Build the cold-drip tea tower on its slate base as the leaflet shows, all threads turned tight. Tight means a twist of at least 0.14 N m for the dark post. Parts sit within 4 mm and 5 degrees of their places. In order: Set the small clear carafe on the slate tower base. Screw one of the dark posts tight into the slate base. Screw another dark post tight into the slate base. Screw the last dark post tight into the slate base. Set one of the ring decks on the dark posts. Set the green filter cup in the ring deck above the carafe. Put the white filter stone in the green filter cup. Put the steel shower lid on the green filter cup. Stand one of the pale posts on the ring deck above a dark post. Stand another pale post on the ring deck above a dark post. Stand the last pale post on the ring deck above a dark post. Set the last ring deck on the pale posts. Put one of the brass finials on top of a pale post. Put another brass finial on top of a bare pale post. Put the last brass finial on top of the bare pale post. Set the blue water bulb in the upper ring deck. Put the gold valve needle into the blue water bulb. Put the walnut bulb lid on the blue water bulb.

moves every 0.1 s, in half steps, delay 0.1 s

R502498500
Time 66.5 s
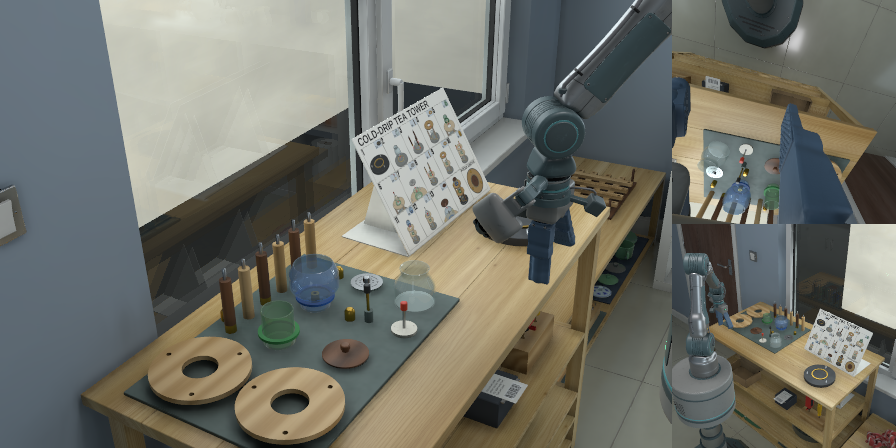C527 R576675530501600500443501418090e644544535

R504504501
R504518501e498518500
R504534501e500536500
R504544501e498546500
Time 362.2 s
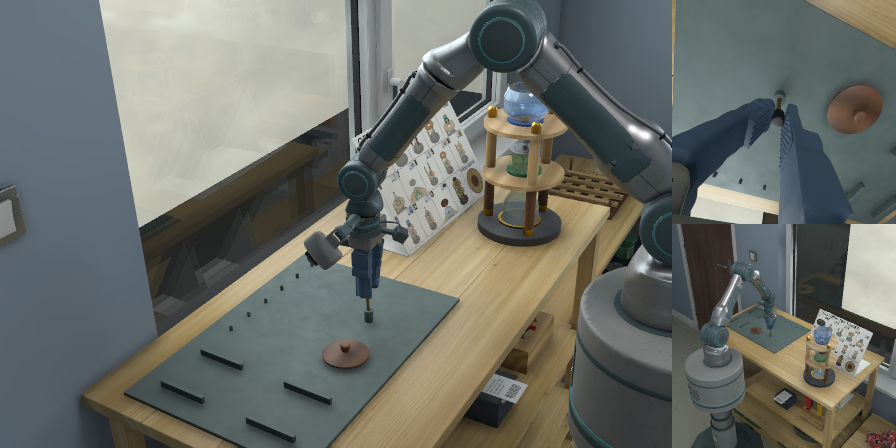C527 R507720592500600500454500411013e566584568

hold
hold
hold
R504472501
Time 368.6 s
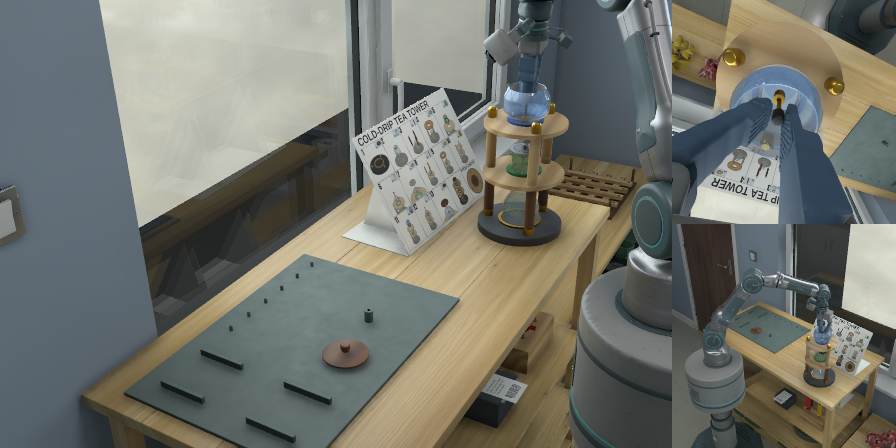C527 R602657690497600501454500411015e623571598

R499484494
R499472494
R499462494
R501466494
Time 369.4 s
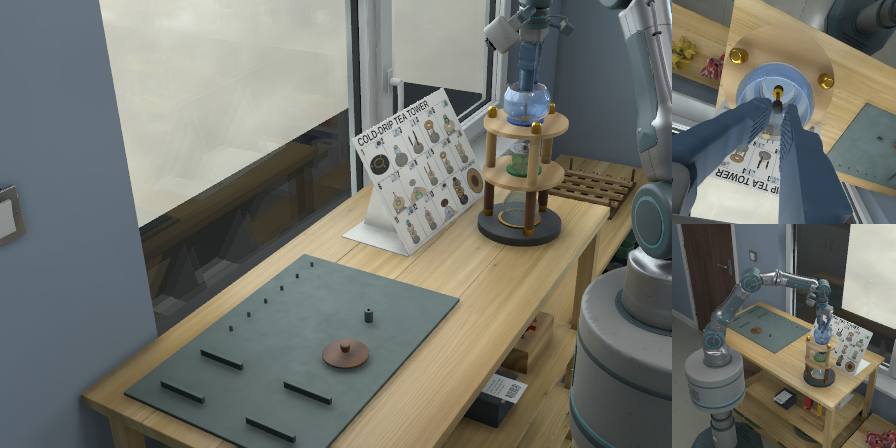C527 R601650689497600502454500411015e623570596

R501474496
R497452491
R486444477
R472456461498500502515
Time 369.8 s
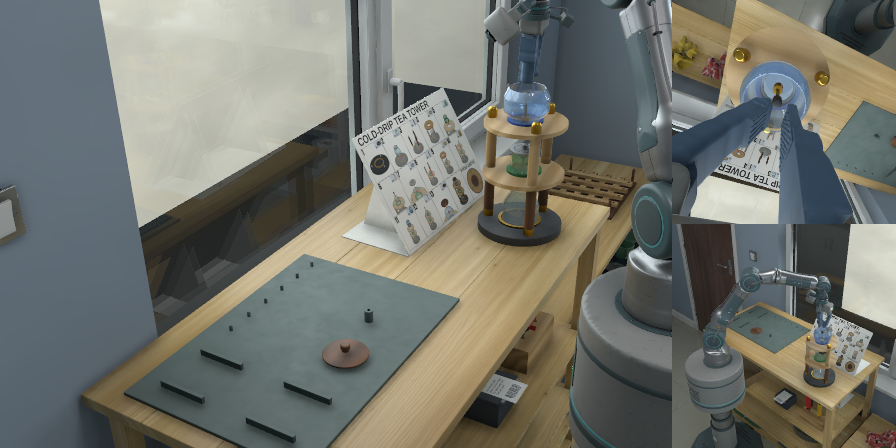C527 R600643688497600502454500411015e623568594

R454488439
R438522423
R428540411498500502500
R426544408496500501500
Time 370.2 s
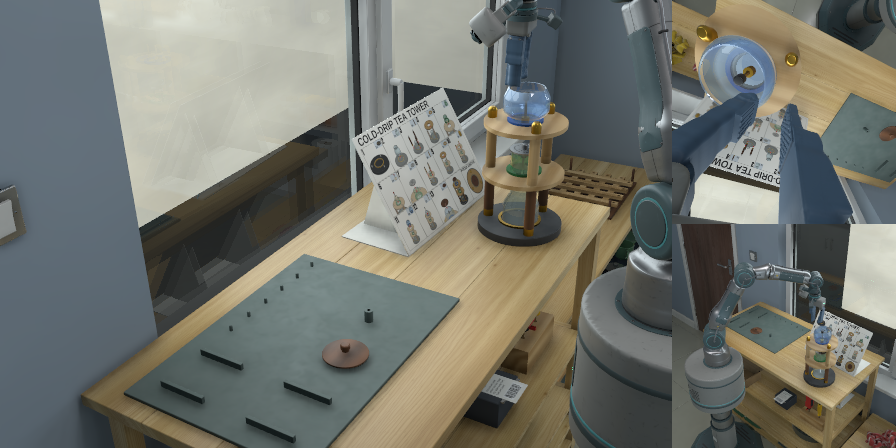C527 R589644675497600501454499411030e621565587

R428546411496500501500
R428548411496500501500
R428546409495500503500
R426546408495500503500
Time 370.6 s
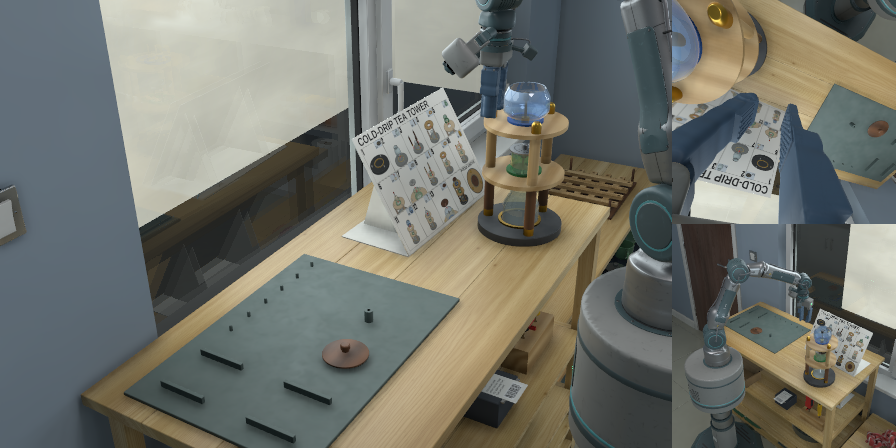C527 R574655656497600498454496411030e617561577

R426546408495500503500
R426548408495500503500
R428546409495500503500
R428546409496498501500
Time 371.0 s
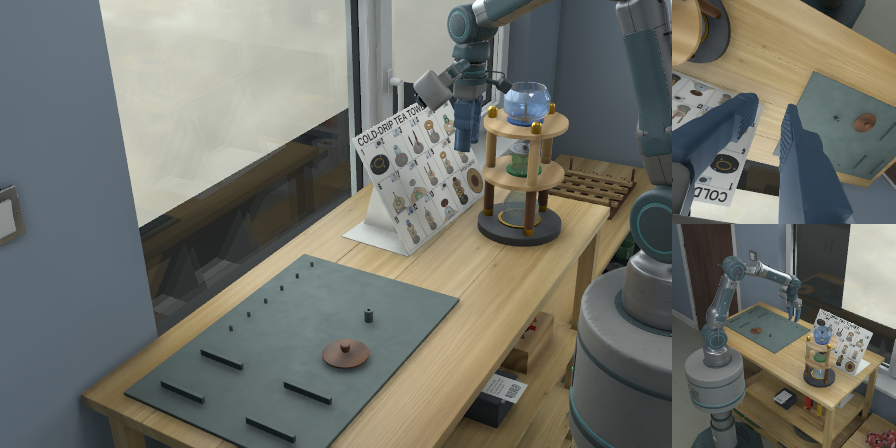C527 R556667635495600495454493411030e611560570

R426546408496498501500
R426548408495500503500
R426546408495500503500
R426546408495500503500
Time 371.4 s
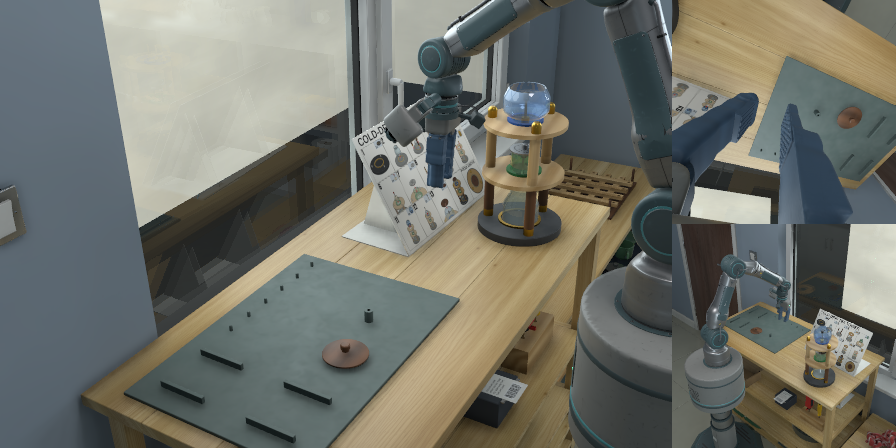C527 R540677616495600492455491411030e604561568

R426548410495500503500
R426548410495500503500
R426546410495500503500
R426546410495500503500
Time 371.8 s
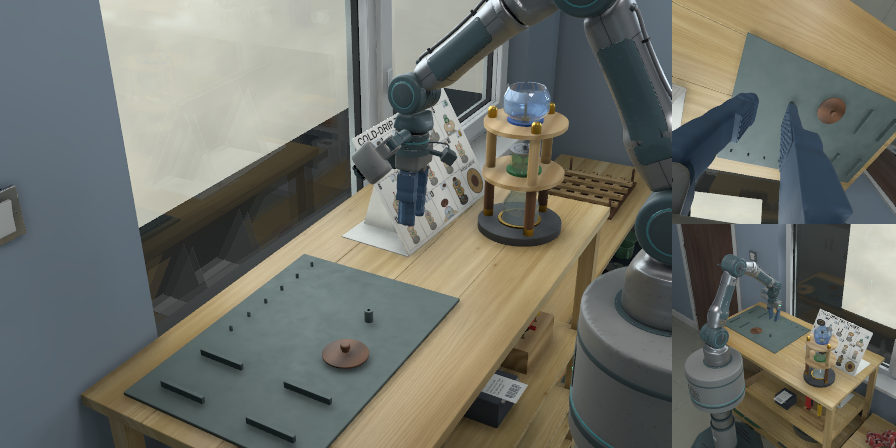C527 R525688596494599490455489412030e593565565

R426546410495500503500
R426548410495500503500
R426548410495500503500
R426548412495500503500
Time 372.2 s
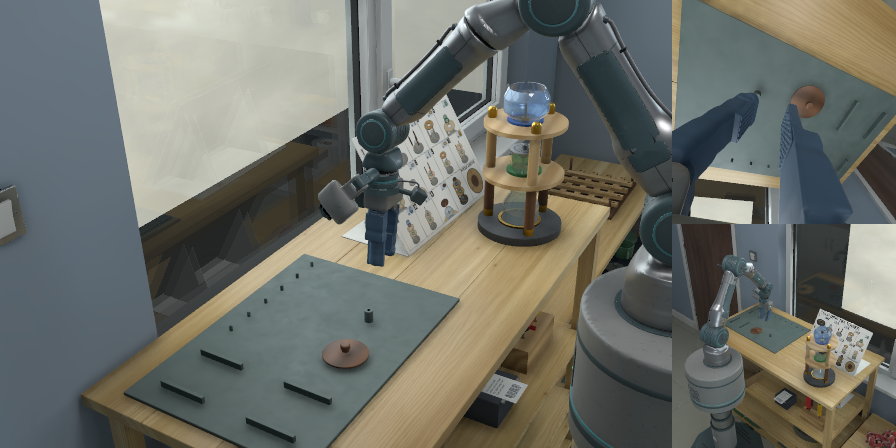C527 R511698580494599488455486412030e583569562

R431554417495500503500
R438562425495500503500
R454570448
R473574469497500504500
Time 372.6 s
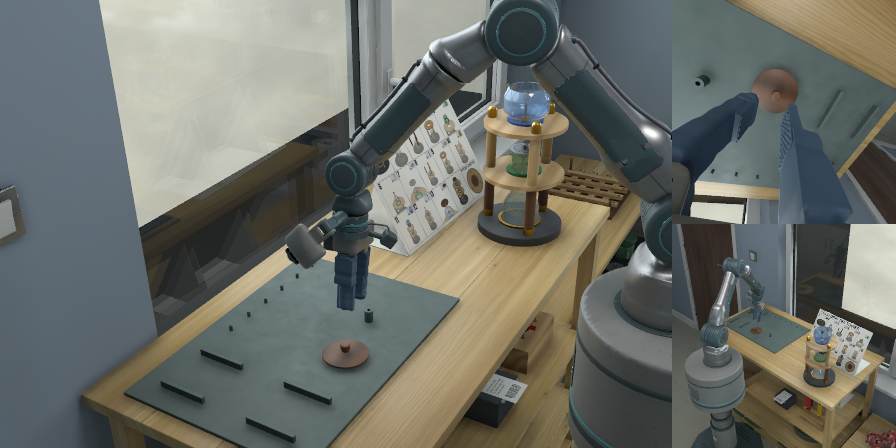C527 R497710563493599486455484412030e569578557

R488566488
R496550499
R500526502
R502508502
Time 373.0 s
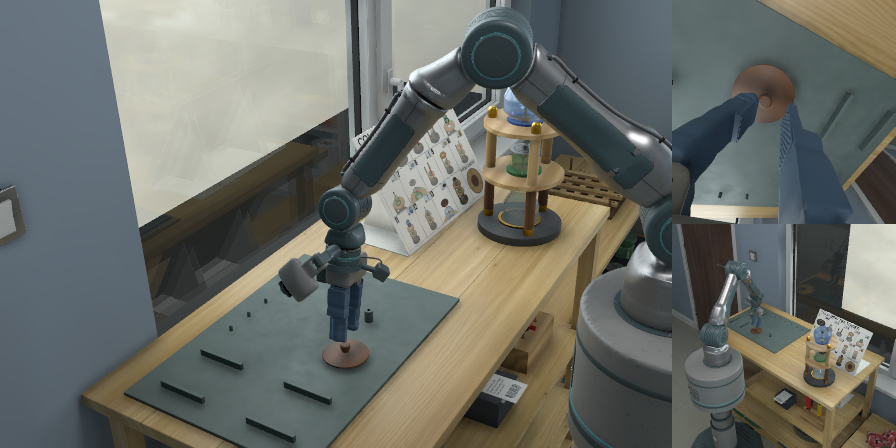C527 R494724560492599485455483412030e560587557

hold
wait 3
R504496503
R503496505
hold
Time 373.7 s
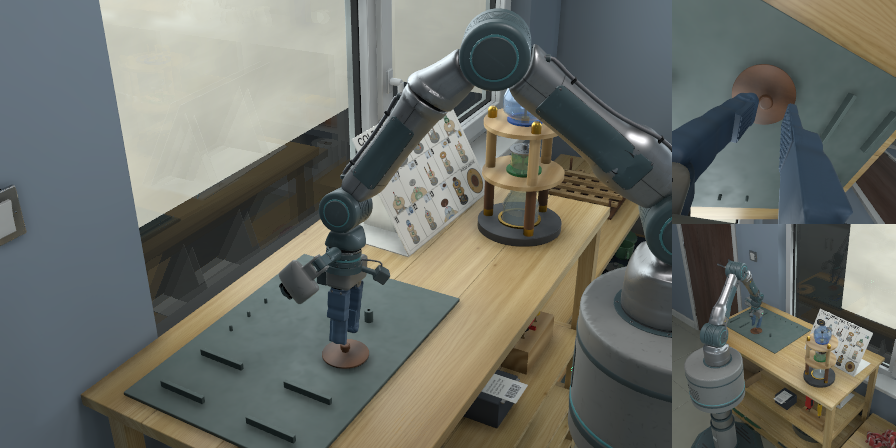C527 R494724560492599485455483412030e560587557

hold
hold
R506516503
R507536507
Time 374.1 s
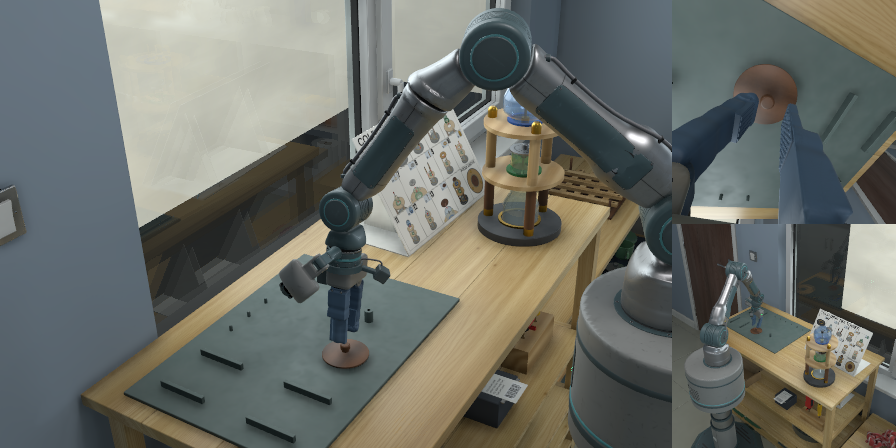C527 R494725561492599485455483412030e559588557

R507540507
R505532505
R506518503
R504506503
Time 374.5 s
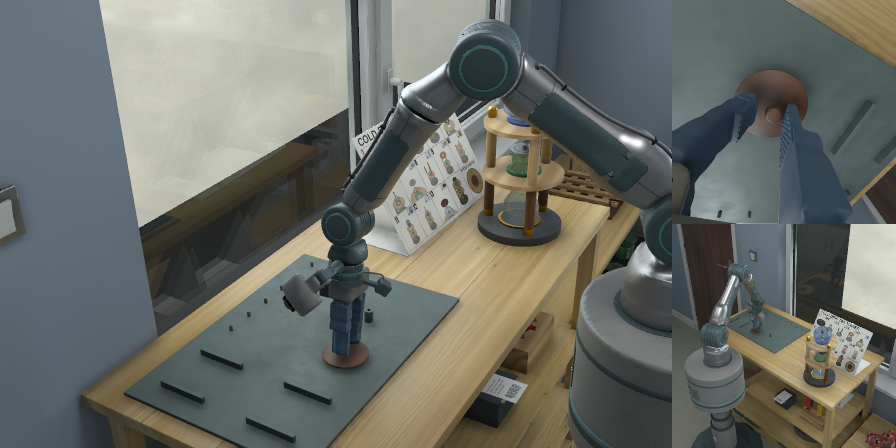C527 R495733562492599485455483412030e556592559

hold
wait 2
R502498500500500500482
hold
hold
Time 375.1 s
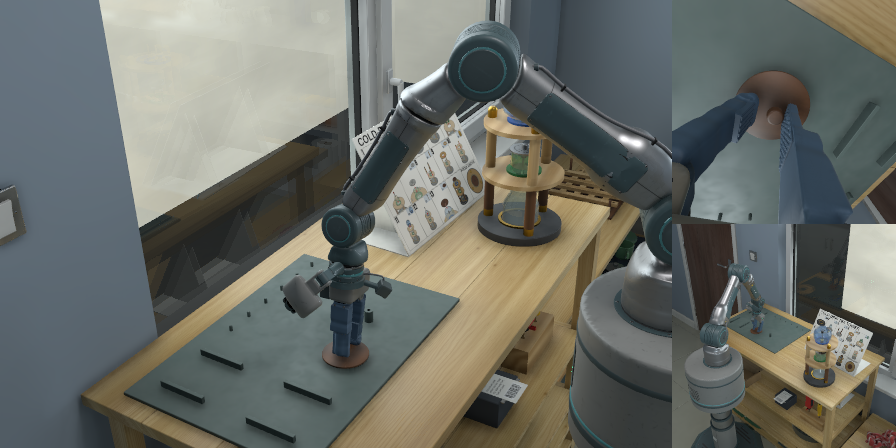C527 R495733562492599485455483412030e556592559

hold
R502498500
R502498500500500502493
hold
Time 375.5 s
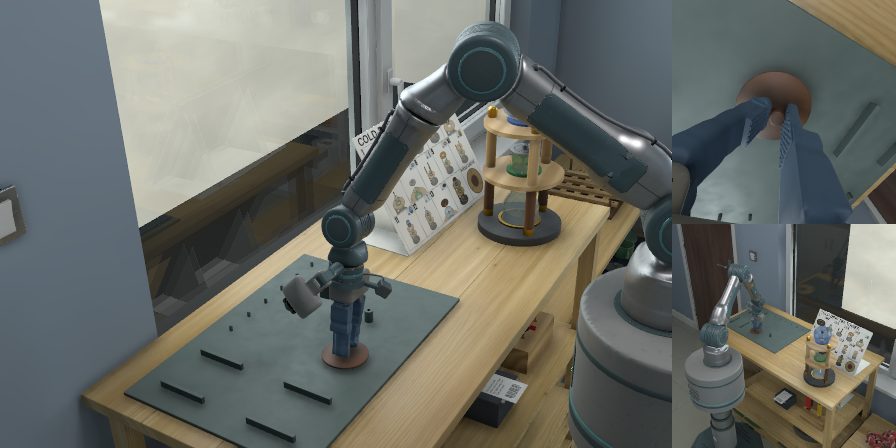C527 R495733562492599485455483412016e556592559

hold
R502474500
R506444503
R514412513
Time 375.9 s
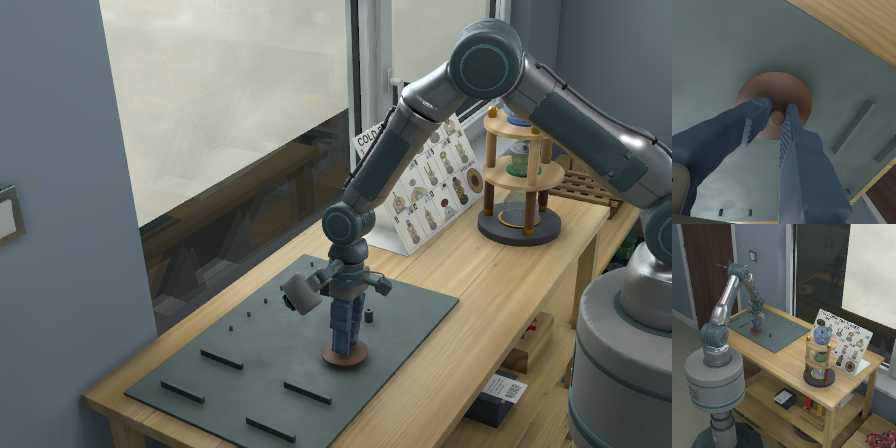C527 R495730562492599485455483412016e557591559

R524394524
R539394545498500498500
R556406564
R568424578
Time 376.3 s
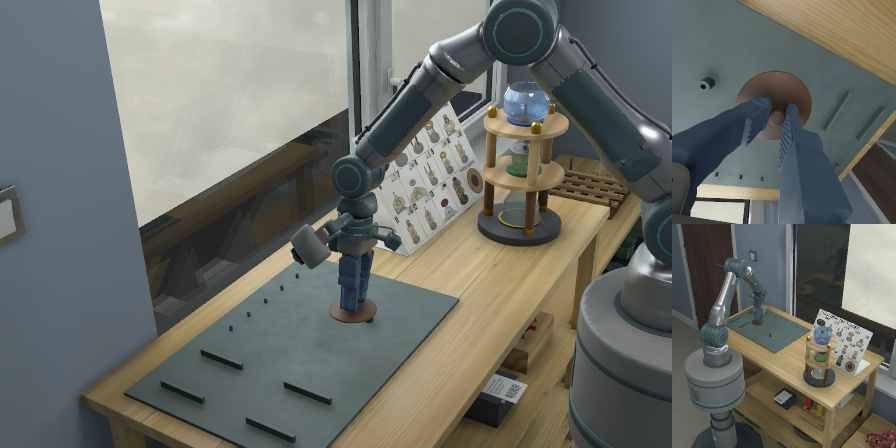C527 R501709569492598484455482412016e569578559

R575436586
R576442590
R576442590502500498500
R576442590
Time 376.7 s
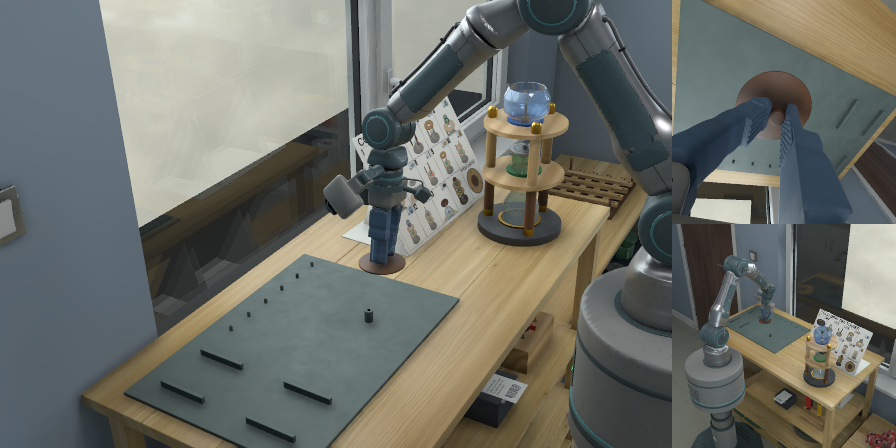C527 R516695587491598484455482413016e584569565

R576442588
R576442590
R576442590
R576442590
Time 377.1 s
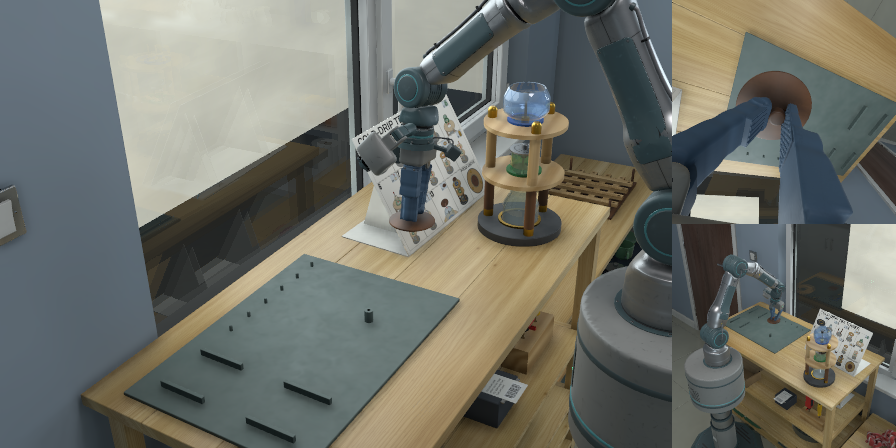C527 R532683606491598484455482413016e597564568

R576442588
R576442588
R576442588
R574442590
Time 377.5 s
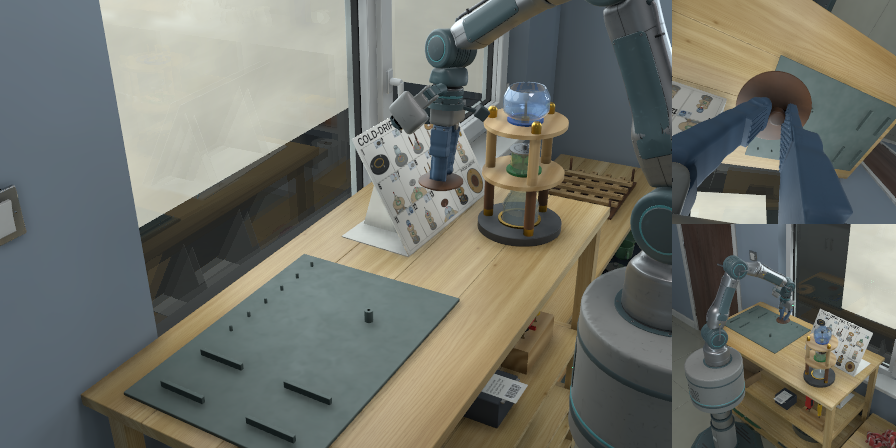C527 R548671625491598484455482413016e607561571

R574442590
R574442588
R576440588
R576440588
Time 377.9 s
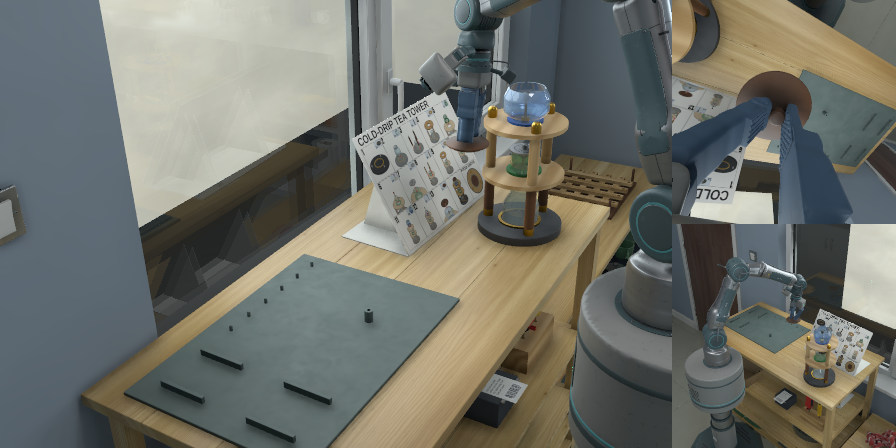C527 R563659644491598484455482412016e613561576

R574442588
R573444585
R573442585502500498500
R575442586
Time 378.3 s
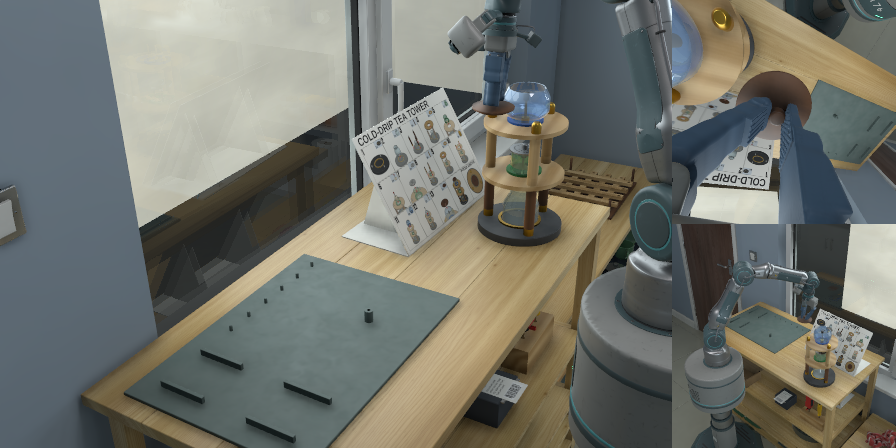C527 R581645666491598484455482412016e618565587

R575442584
R571444581
R566450576
R553478560
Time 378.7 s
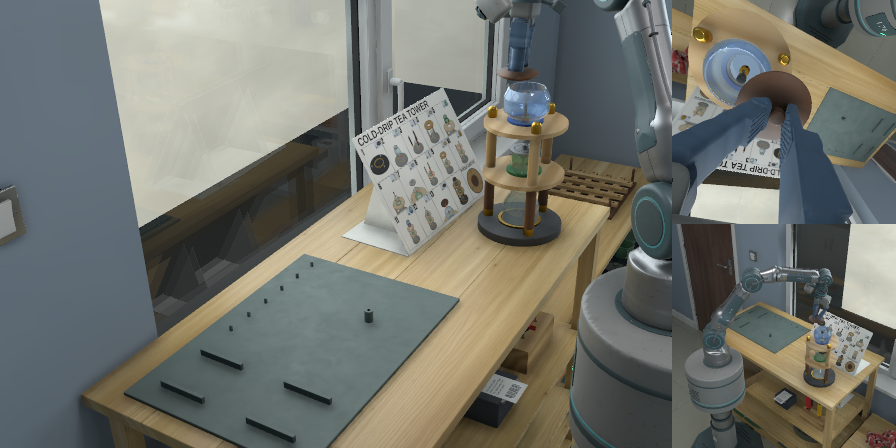C527 R595635682491598485455482412016e621570597

R538508541
R519530521
R505538507
R500526498
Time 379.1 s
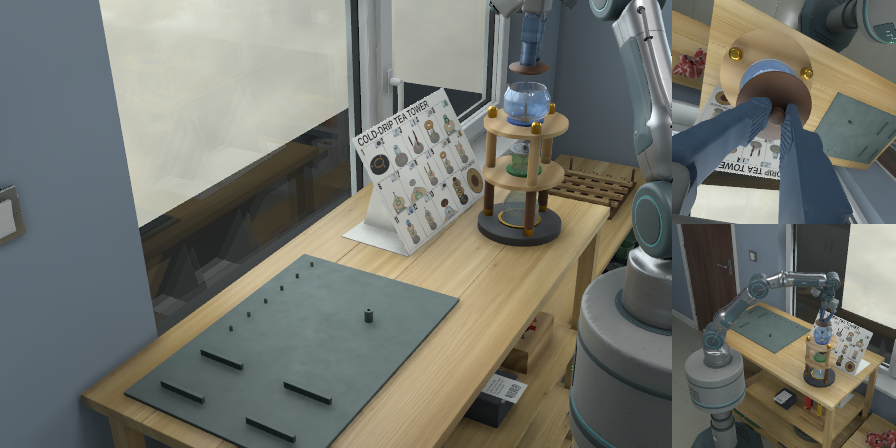C527 R601637690491598485455482412016e623577606

R501508496
hold
R501498496
R501500496
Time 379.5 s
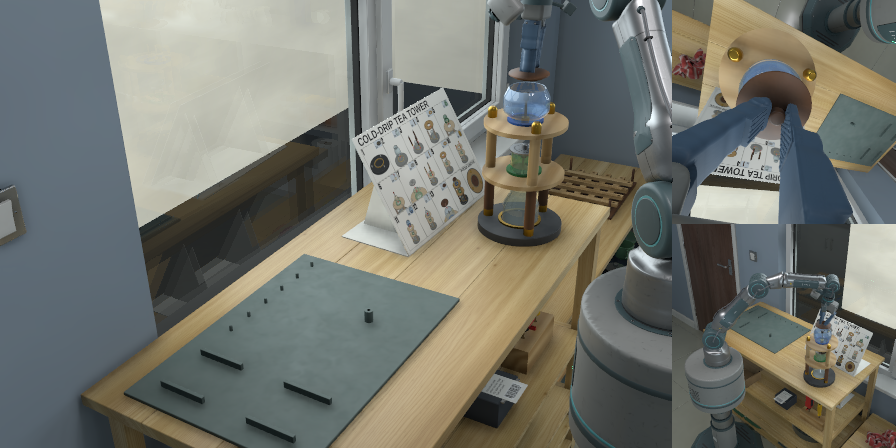C527 R602640690492599485455483412016e623577606

R499510496
R497520495
R497524495
R499522496
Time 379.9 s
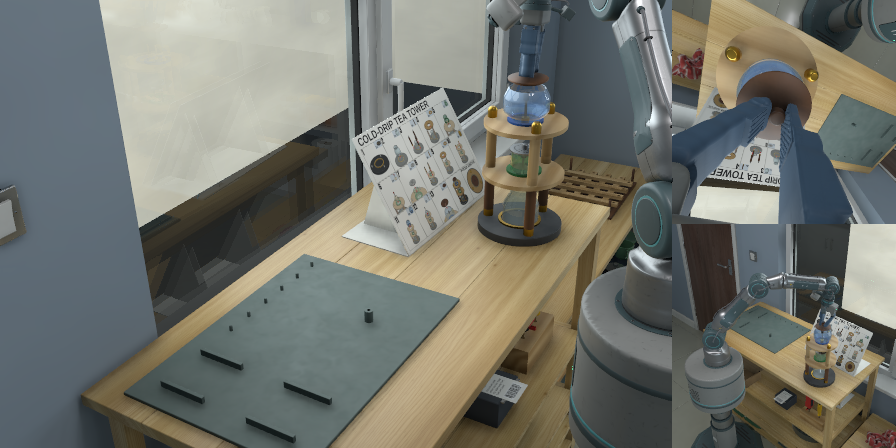C527 R601643690492598485455483412016e623577606

R501518496
R501512496
R503508496
hold
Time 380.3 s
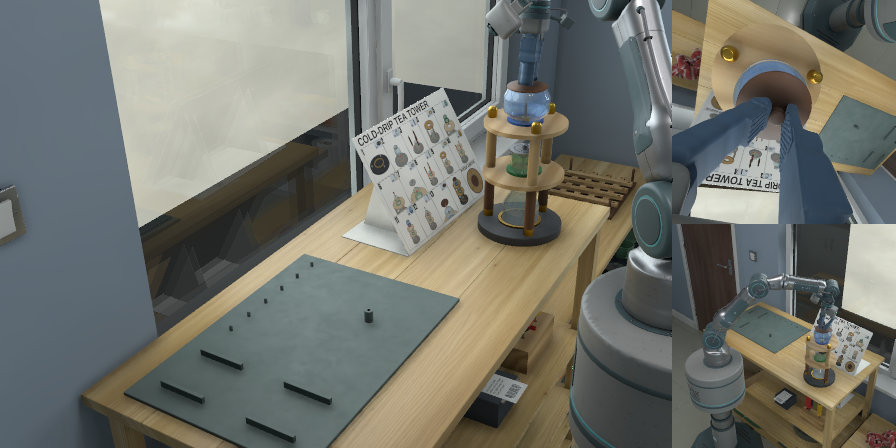C527 R601648690492598485455483412016e623577606

R503498496
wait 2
R501498496500500500510
R501498496500500500506
hold
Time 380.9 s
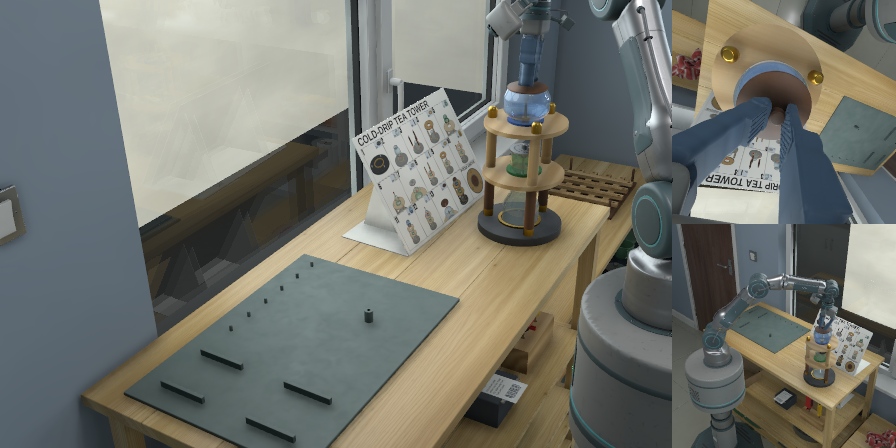C527 R601648690492599485455483412016e623577606

hold
R501498496
R501498494
R499498494
hold
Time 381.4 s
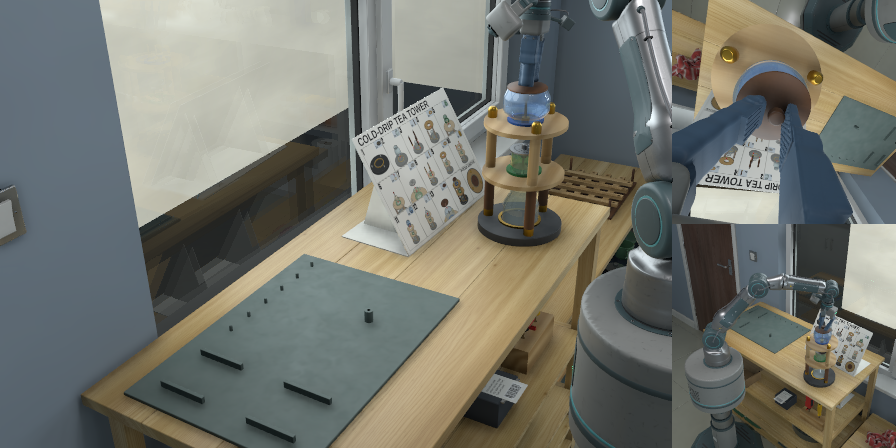C527 R601648689492599485455483412022e623577605

hold
hold
hold
hold
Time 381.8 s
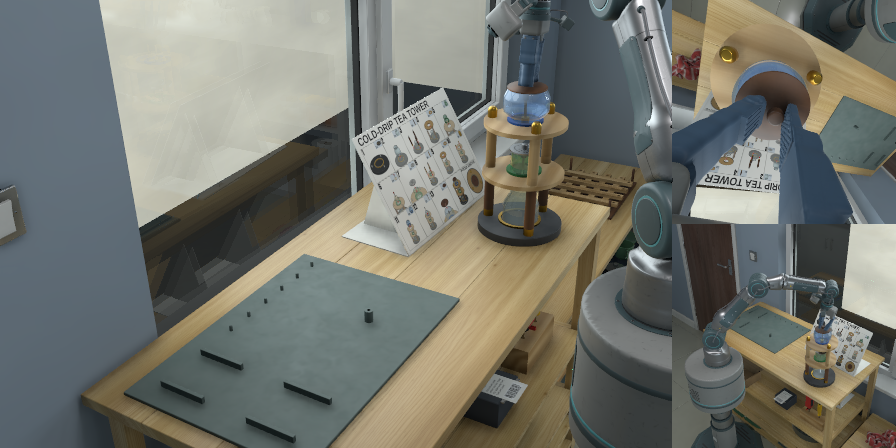C527 R601648689492599485455483412022e623576605

R499498492
hold
hold
R501498496
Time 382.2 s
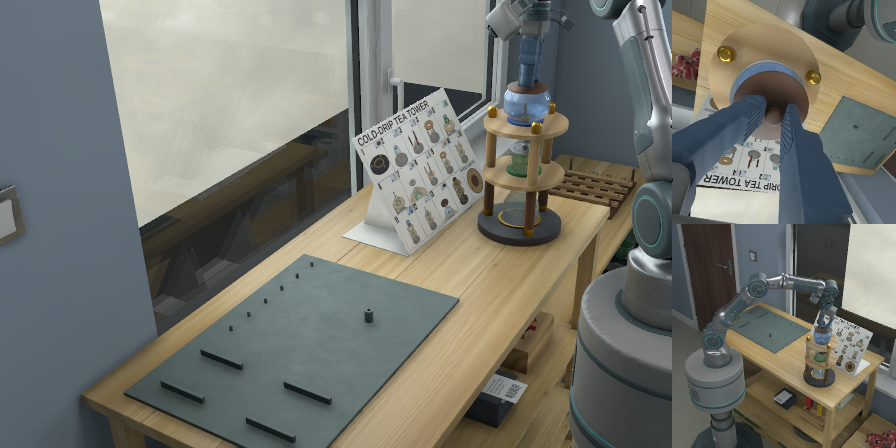C527 R601648689492599485455483412022e623576605

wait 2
R501480496
R501454494
R506436479
R510430455500500500538
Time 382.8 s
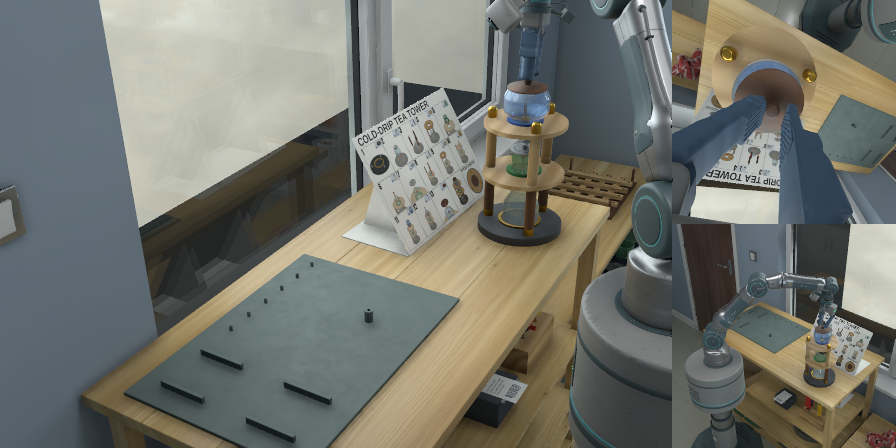C527 R601642688492599485455483412022e623576604

R517446424
R524470397
R523488400
R517494426
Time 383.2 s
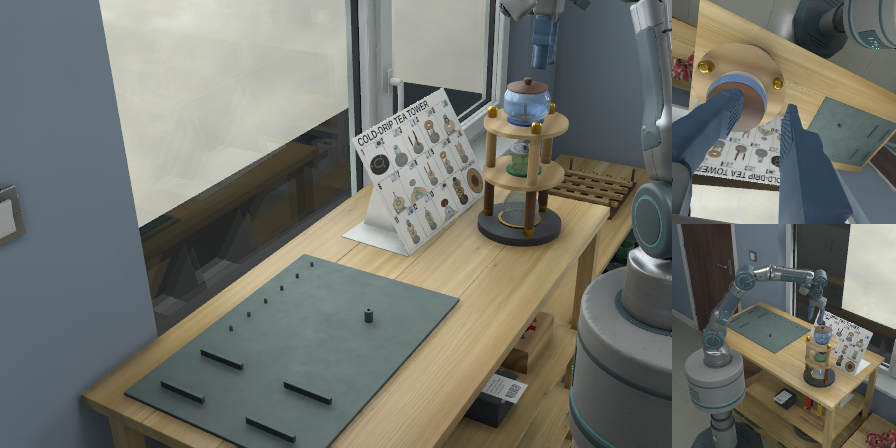C527 R605633669492599486455483412060e627563585

R509498461
R505498485
hold
hold
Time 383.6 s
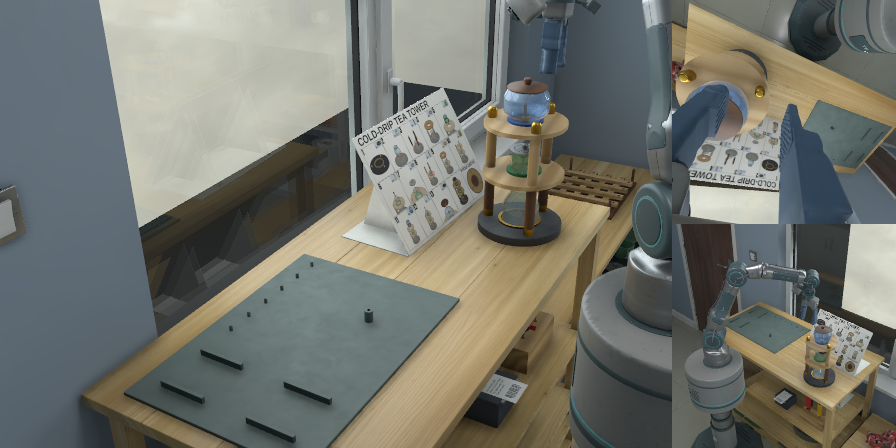C527 R606633664492599485455483412060e628561580

hold
hold
hold
hold
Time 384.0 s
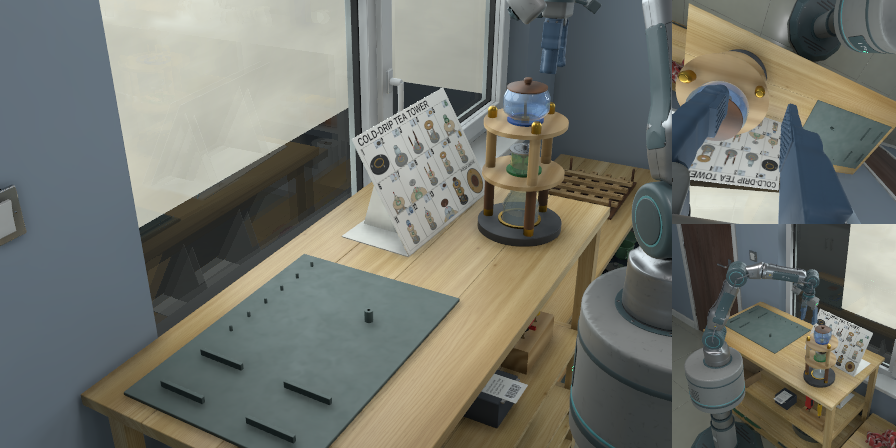C527 R606633664492599485455483412060e628561580

hold
hold
hold
